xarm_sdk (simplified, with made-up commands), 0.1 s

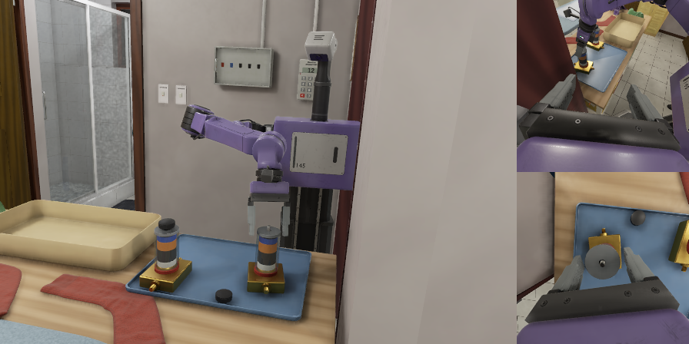R 605 -157 152, 33 5 -94, 15 -99 0, 74. L 392 130 338, 26 -83 -49, -97 -24 -9, 94. Base. Camera 1495 -147 521, -97 -5 -24, -6 100 5
right.set_servo_cartesian([605.4, -157.1, 152.3, -179.8, -19.4, 8.7])
right.set_gripper_position(665)
left.set_servo_cartesian([392.4, 129.8, 338.1, -169.5, -60.1, -85.1])
left.set_gripper_position(850)
base.move(0.0, 0.0, 0.0)

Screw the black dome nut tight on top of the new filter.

right.set_servo_cartesian([624.2, -175.0, 191.2, -179.6, -17.1, 5.1])
left.set_servo_cartesian([391.9, 130.1, 338.4, -169.4, -60.1, -85.1])
